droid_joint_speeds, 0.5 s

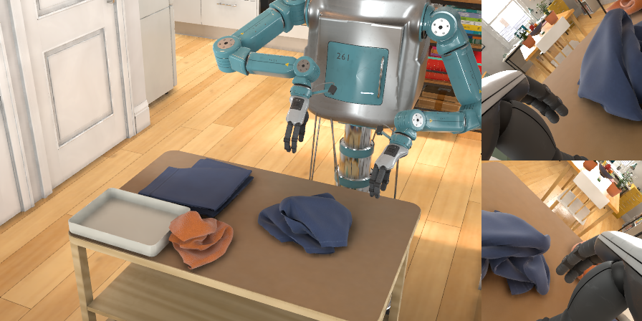R joints 70 31 -86 120 32 -91 86, 436 -79 1003, 0 0 -100, 100 0 0, 60, tips 15 9 124, 21 84 125, 4 84 126. L joints 7 33 -32 119 3 -61 38, 437 180 907, 20 -4 -98, -97 15 -20, 56, tips 15 -11 124, 21 -82 126, 4 -83 125. Torso joints 402. Base. Camera 2005 471 1829, -80 -37 -47, -42 91 0

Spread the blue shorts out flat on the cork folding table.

[0.00, 0.00, 0.00, 0.00, 0.00, 0.00, 0.00, 0.37, 0.000, 0.000, 0.000, 0.000, 0.000, 0.000, 0.000, 0.000, 0.000, -0.30, -0.11, -0.11, 0.04, -0.54, 0.63, 0.03, 0.42, 0.000, 0.000, 0.000, 0.000, 0.000, 0.000, 0.000, 0.000, 0.000, 0.000, 0.000, 0.000, 0.000]
